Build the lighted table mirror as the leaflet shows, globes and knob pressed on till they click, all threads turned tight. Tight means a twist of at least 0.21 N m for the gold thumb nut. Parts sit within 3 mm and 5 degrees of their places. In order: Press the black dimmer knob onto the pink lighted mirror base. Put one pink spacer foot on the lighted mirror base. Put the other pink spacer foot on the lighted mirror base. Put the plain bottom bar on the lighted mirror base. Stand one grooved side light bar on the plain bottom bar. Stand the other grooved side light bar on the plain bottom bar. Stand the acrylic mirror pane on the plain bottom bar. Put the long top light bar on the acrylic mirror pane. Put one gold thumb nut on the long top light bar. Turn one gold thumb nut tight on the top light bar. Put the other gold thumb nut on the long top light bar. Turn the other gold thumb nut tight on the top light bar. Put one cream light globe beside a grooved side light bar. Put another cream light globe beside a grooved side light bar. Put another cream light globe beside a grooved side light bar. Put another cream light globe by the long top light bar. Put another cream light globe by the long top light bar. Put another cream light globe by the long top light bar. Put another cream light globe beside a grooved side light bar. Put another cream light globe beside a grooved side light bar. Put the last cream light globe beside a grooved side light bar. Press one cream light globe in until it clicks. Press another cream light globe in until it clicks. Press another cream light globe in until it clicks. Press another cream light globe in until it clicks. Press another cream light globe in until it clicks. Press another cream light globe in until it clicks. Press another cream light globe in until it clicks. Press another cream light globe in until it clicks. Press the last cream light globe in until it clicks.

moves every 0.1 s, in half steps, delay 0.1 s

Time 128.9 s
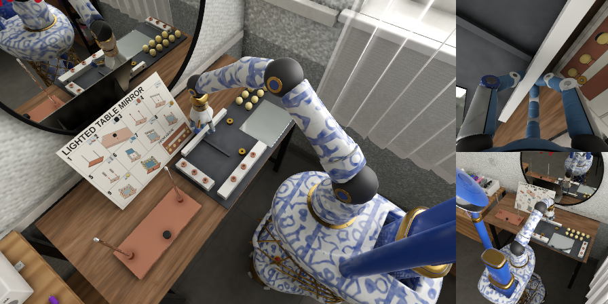C559 R473711405499600502420498560014t500479647i508509642m493509643e534609368

R496444486507488498500
R491430465514474496500t500523488i499484495m502483494
R485416447522458493500e511440443
R481404430531444492500m501482495
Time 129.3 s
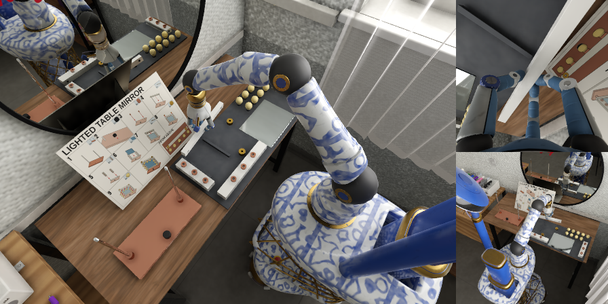C559 R472699401500600510413495548014t500479647i508509643m493509643e535602363

R479398421536436492500i500484495m500482495
R476398415538434493500
R476400415539432495500
R476406415539432495500
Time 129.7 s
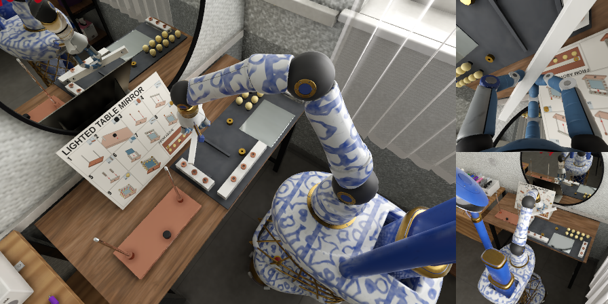C559 R467675383493592538400494497014t500478647i508508643m492508643e542584341

R479410412541434496500i501484496
R477414411542436494500
R479418409543436493500
R479424409545436491500
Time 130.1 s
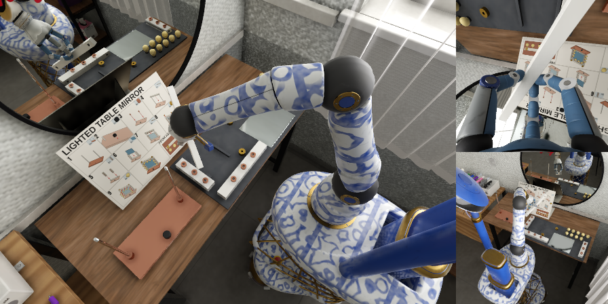C559 R462659367476580555410504456014t500478647i509508643m492508643e549577330

R477428408546438490500t500525487
R476432407549440490500
R477438405552444490500
R477448405554448487500
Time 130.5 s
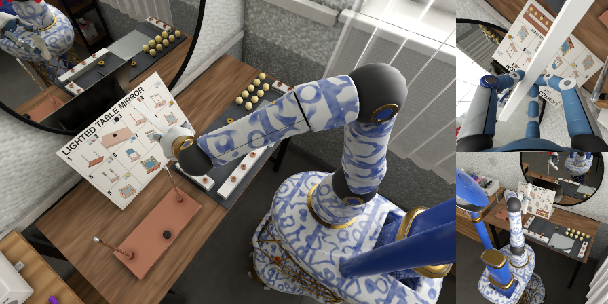C559 R456642345452558566442535426014t500478647i509508643m492508643e558573319

R476456407559450485500
R476470409563454483500
R477482411566458483500
R478498416568464483500
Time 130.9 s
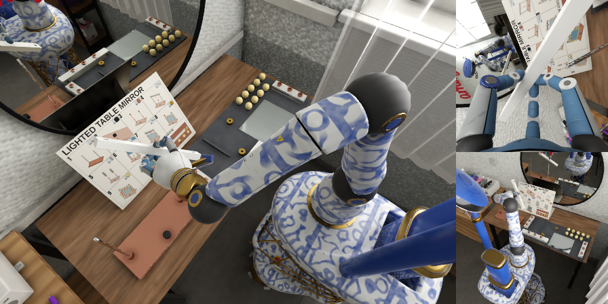C559 R451634328437538568469568433014t500478647i509508643m492508643e556573315

R475512419570468481500e435530480
R475526422571472483500
R476536428567474484500
R476538436559478488500
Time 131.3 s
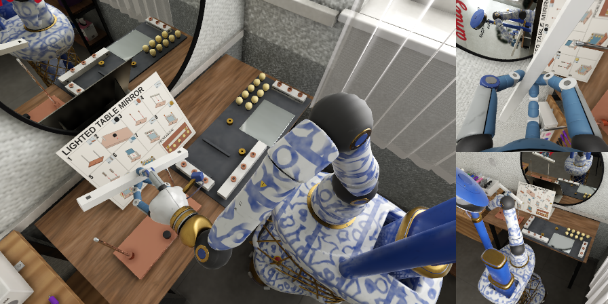C559 R445638309425510565493597476014t500478647i509508643m492508643e540581309

R477538450546482493500
R474534475530488497500
R476528497515492498500
R485516508
